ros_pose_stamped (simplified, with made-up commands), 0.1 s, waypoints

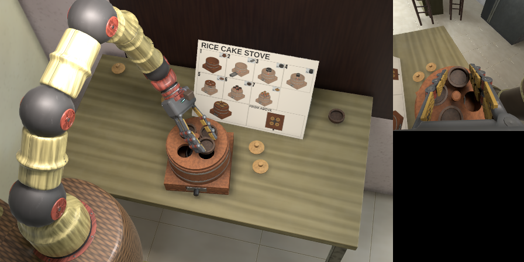R 518 -137 1000, -20 -70 -68, -98 14 14, 56. Base. Camera -135 -641 2368, 41 34 -85, 53 -84 -8
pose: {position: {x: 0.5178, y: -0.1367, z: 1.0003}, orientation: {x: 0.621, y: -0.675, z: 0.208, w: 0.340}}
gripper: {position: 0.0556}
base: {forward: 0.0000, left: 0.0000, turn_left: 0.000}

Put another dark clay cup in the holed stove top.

pose: {position: {x: 0.5168, y: -0.1358, z: 0.9904}, orientation: {x: 0.615, y: -0.681, z: 0.207, w: 0.339}}
gripper: {position: 0.0508}
base: {forward: 0.0000, left: 0.0003, turn_left: 0.000}
